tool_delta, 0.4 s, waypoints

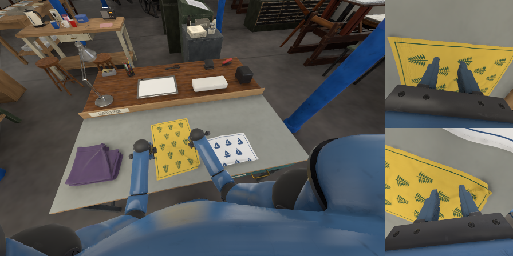R 14 800 410, -4 97 22, 66 20 -73, 40. L -264 800 343, -4 97 23, -23 -23 95, 39. Base. Head -11 55. Camera 1751, 0 82 57, 100 0 0

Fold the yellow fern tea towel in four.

R540430506486495540503 L500579506515500498504 B500500500
